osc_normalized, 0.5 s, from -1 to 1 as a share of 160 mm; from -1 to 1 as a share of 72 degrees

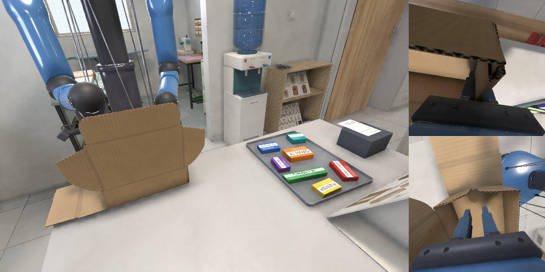R 450 -81 867, 0 0 -100, -100 2 0, 26. L 465 124 811, 50 -2 -87, 0 100 -2, 13. Base. Camera 990 6 1234, -80 32 -51, 40 91 -5

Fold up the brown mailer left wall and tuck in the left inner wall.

[0.000, 0.000, 0.000, 0.000, 0.000, 0.000, 0.46, 0.000, 0.025, -0.031, 0.062, -0.002, 0.000, 0.75, 0.000, 0.000, 0.000]
